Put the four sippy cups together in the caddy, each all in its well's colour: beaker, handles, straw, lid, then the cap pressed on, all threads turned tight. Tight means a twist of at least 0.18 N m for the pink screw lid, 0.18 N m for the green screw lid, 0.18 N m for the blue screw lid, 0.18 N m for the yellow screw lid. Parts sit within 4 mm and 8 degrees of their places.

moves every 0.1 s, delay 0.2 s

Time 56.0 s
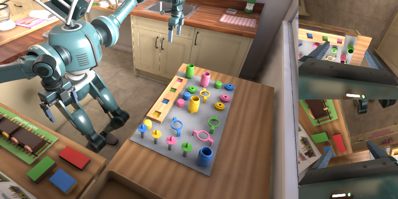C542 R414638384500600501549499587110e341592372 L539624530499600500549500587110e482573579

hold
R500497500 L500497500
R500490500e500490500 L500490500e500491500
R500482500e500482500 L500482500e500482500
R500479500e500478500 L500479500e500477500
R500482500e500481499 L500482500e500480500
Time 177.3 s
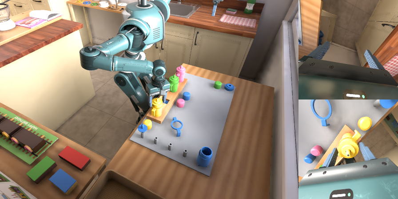C542 R511669430500600501426500433068e437602429 L619615618500600500531500595110e553564655

R500500500501445500500
R500500500500445500500
R500500500500445500500
R500500500500445500500e500501500
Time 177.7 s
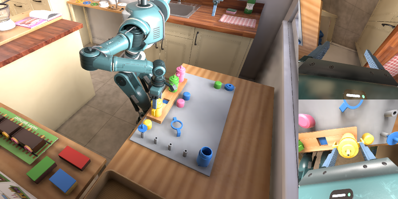C542 R511669430500600501485501401068e437602429 L619615618500600500531500595110e553564655

R500500500501445500500
R500500500500445500500
R500500500500446500500
R500500500500446500500e499502500
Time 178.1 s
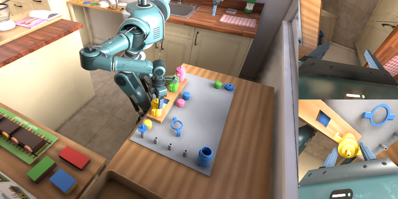C542 R511669430500600501560501420068e437601429 L619615618499600500531500595110e553564655

R500500499501446500500
R500500500500445500500
R500500500500449500500
R500500500500458500500
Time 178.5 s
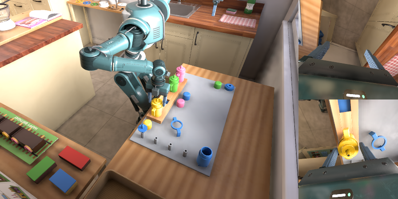C542 R511669430500600501599500485068e437601429 L619615618500600500531500595110e553563655

R500500500500472500500
R500500500500487500500
Re499504500
hold
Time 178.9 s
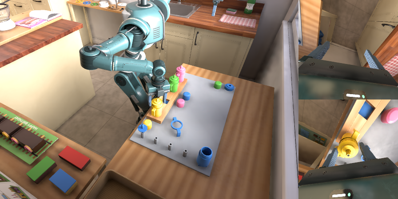C542 R511669430500600501593500536068e437601429 L619615618499600500531500595110e553563655

R500500500500500500483
R500500500
hold
hold
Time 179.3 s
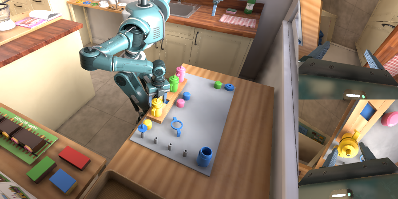C542 R511669430500600501593500537063e437602429 L619615618500600500531500595110e553563655

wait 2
R500500500500500500493
R500500500500500500504
hold
R500502500
R500502500500508500500
R500502500500521500500
R500502500500535500500
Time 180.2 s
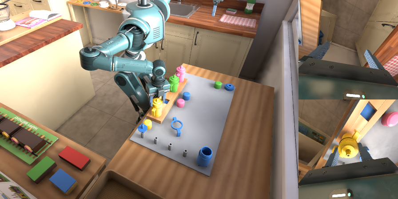C542 R511669430500600501594500534057e437602429 L619615618500600500531501595110e553563655

R500502500500547500500
R500502500500554500500
R500502500500556500500e500502500
R500502500500555500500
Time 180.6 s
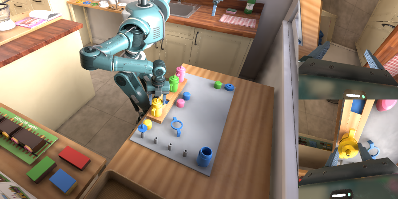C542 R511669430499600501597501474057e437601428 L619615618500600500531500595110e553563655

R500502500500555500500
R500502500499556500500
R500502500499556500500e499502500
R500502500499556500500
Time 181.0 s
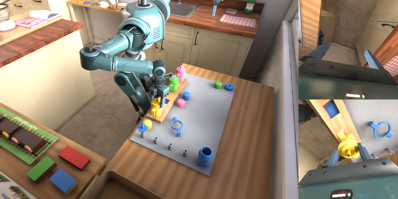C542 R511669430500600501559501419057e437601428 L619615618499600500531500595110e553564655

R500502499500556500500
R500502499500555500500
R500502500499556500500e500502500
R500501500499556500500
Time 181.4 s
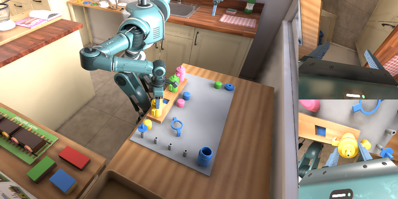C542 R511669430500600502474502403057e437601429 L619615618500600500531500595110e553563655

R500501499500556500500
R500501499500556500500
R500501500499555501500e500502499
R499501500499555501500
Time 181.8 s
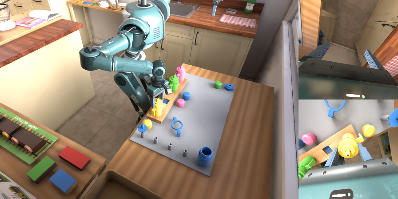C542 R512669430500600502419501442057e437602429 L619615618499600500531500595110e553564655

R499501500500555501500
R499501500500555500500
R499501500500555501500e501502499
R499501500500551501500
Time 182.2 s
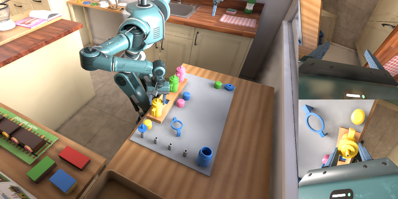C542 R512669430500600501401500517057e437602429 L619615618499600500531500595110e553564655

R500501500500543501500
R500500500500531500500
R500500500501516500500
hold
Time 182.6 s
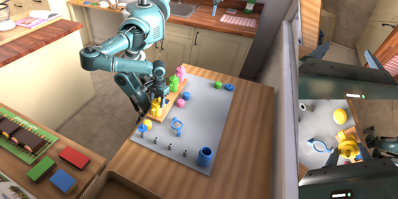C542 R511669430500600500431499572058e437602428 L619615618500600500531500595110e553563655

hold
R500500500500501500515
hold
hold
